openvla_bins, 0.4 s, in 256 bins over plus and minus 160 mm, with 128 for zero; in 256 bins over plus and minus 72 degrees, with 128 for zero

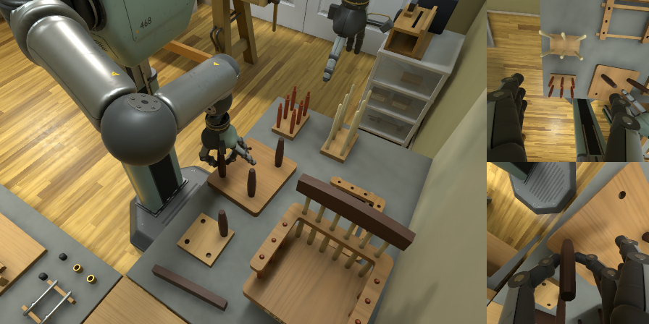R -62 -1 921, 0 61 79, 97 -19 14, 17, tips 0 -19 144, 23 78 145, 0 16 146, -23 87 141. L 249 -266 846, 0 61 79, -54 67 -52, 126, tips 0 76 145, 23 -74 147, 0 -74 147, -23 -74 147. Base. Camera 823, 0 -61 -79

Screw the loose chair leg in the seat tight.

128 128 127 128 137 140 41 128 102 141 128 128 128 128 166 153 128 128 128 128 128 128 128 128 128 255 128 128 128 128 128 128 128 128 128 128 128 128 128 128 128
